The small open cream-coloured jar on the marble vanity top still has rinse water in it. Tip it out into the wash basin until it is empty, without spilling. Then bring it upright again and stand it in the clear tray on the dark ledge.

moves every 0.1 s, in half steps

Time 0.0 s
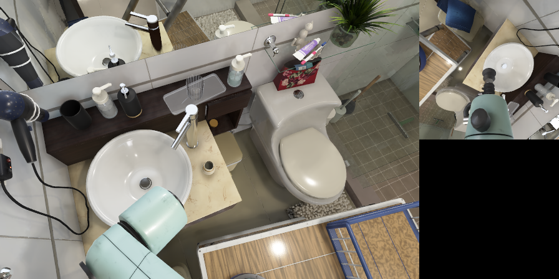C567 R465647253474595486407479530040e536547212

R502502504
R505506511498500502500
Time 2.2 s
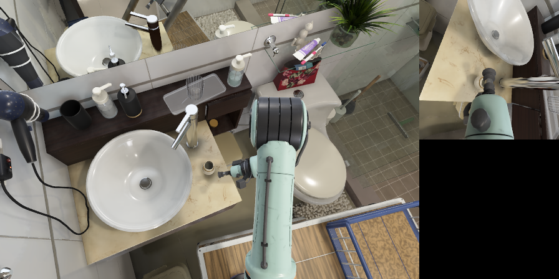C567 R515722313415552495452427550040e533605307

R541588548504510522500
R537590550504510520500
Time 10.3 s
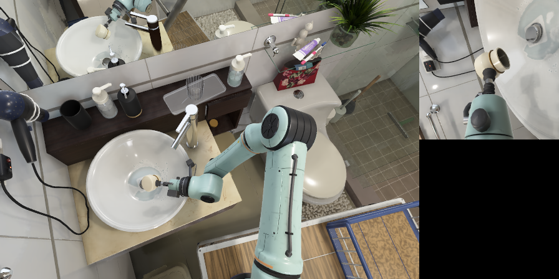C567 R458721303405528515529596502000e546626314

hold
hold
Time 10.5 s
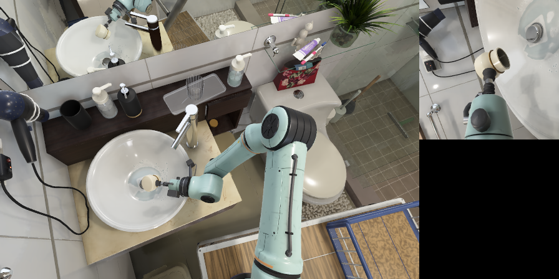C567 R458721303405527515528596502000e546627314

R500502502527492495500
R500502502557484492500e480494500
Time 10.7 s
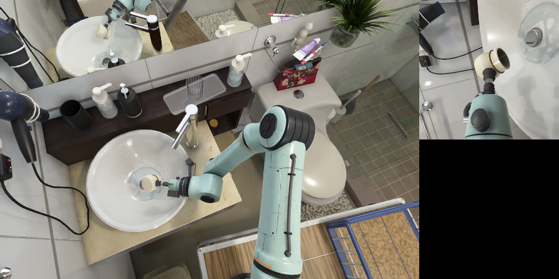C567 R458721303405528515530594518000e545626314

R502502502579478490500e476492502
R504502502594474487500e466488501
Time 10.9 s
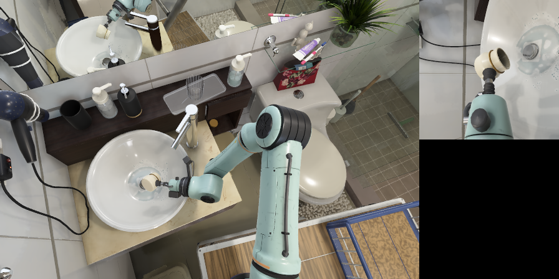C567 R458721303405527516532581549000e542625314

R502502502600472486500e460484500
R500500504600470486500e462486498
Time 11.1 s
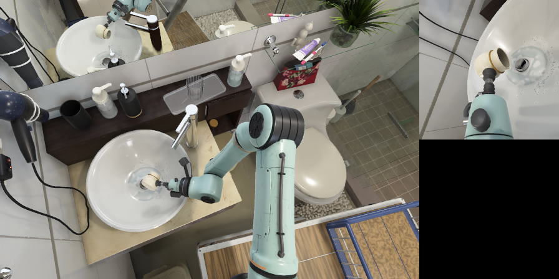C567 R458721303405527515528554579000e538624314

R500500504600470486500
R502502502600472486500
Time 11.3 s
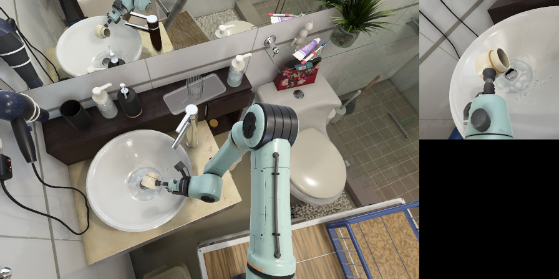C567 R458721303405527515521518596000e534622313

R502502502600472484500
R502502502600472484500
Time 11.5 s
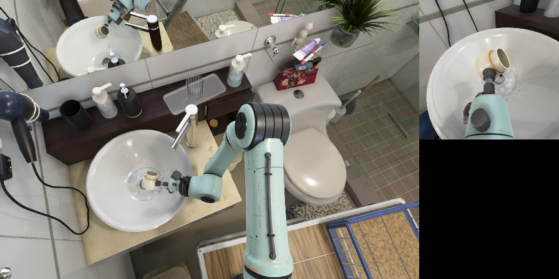C567 R458721303405528515510479597000e529620313

R502502502596472485500e462492496
R504502504588474489500e470494495
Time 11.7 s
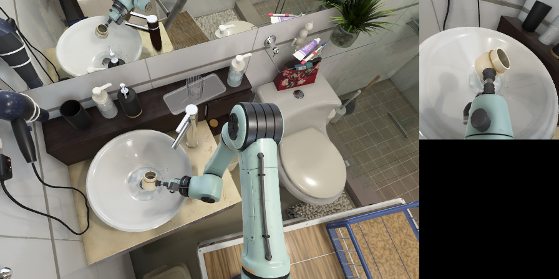C567 R458721303405528516498446584000e525619312

R513498507567482491500e482492496
R531494513547490493500e500486496
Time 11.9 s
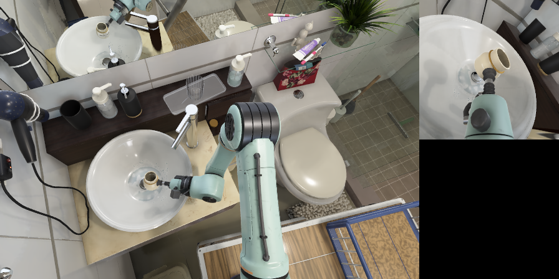C567 R460720304405527517491428569000e523618312

R558488520535498493500e523480494
R582484528529502495500e543476494
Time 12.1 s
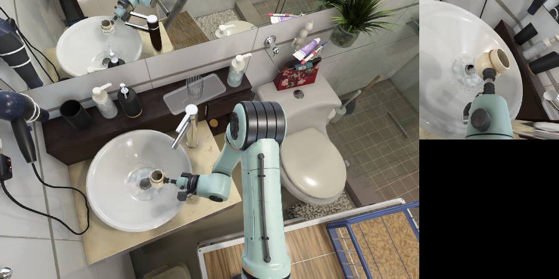C567 R467719306406528520489421560000e526616311

R595482536522508496500
R598482542514512497500
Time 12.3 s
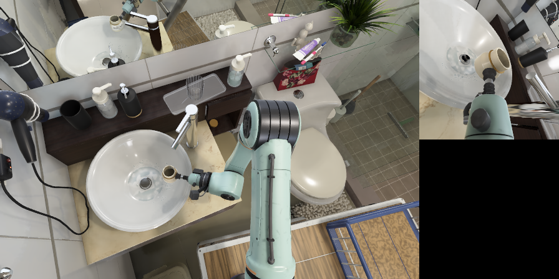C567 R478716310407527526490416554000e532613311

R596482550506514499500
R589484559500516498500
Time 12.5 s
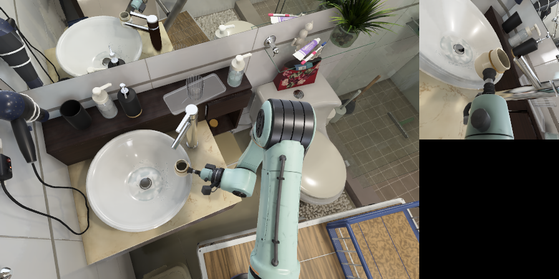C567 R489714315409528531492415553000e538610309

R583486571500518500500
R577486578500518500500
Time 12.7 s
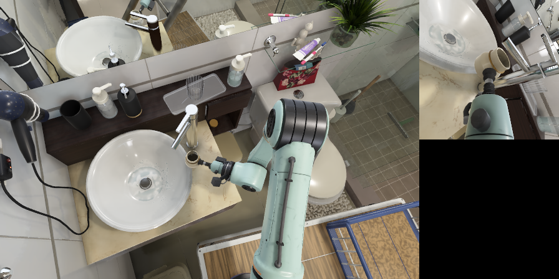C567 R498713323411527537496415553000e543608307

R568486585500518500500
R561488591500520500500
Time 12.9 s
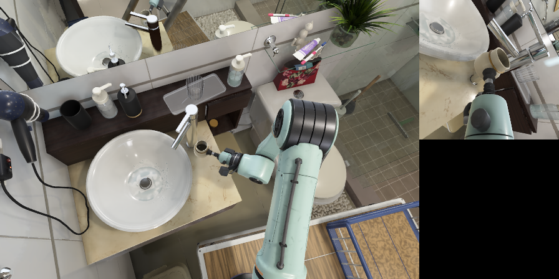C567 R503711330413528542499415553000e546606306

R555490596500520500500e525492490
R548490599500518502500
